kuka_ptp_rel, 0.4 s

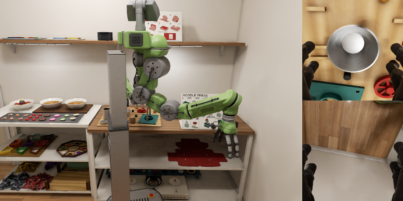R joints 37 -26 79 62 114 155 -14, 378 -423 987, 0 0 -100, 0 100 0, 126, tips 18 -74 147, 18 74 147, -18 74 147, -18 -74 147. L joints 102 1 20 89 124 142 -82, -5 585 870, 0 0 -100, 24 97 0, 120, tips 19 68 147, 18 -68 147, -18 -68 147, -18 68 147. Torso joints 776. Base. Camera -201 -1240 1522, 22 93 -30, 97 -23 1

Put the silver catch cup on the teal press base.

L: PTP_REL {A1 -0.39, A2 0.88, A3 -3.08, A4 -0.45, A5 3.81, A6 -5.16, A7 4.20}
L: GRIP(101.3)
L: SET_thumb({thumb_x 0.6, thumb_y -11.4, thumb_z -0.6})
L: SET_index({index_x 0.0, index_y 11.9, index_z -0.7})
L: SET_middle({middle_x 0.0, middle_y 10.9, middle_z -0.1})
L: SET_ring({ring_x 0.0, ring_y -10.2, ring_z -0.1})
